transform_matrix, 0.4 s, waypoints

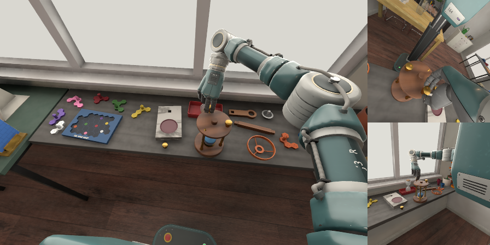R 556 -20 208, 1 1 -100, -98 21 -1, 19, tips 15 29 124, 24 63 125, 6 62 125, -10 43 56, -22 42 51. Base. Camera 128 11 661, 59 11 -80, 18 -98 0
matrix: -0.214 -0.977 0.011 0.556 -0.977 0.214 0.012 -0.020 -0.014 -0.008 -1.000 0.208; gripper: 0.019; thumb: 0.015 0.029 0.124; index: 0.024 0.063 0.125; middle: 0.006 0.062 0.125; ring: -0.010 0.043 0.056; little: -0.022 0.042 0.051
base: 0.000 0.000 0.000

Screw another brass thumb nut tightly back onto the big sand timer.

matrix: -0.215 -0.977 0.010 0.556 -0.977 0.215 0.012 -0.020 -0.014 -0.008 -1.000 0.204; gripper: 0.004; thumb: 0.016 0.040 0.121; index: 0.023 0.056 0.123; middle: 0.006 0.058 0.123; little: -0.021 0.042 0.051
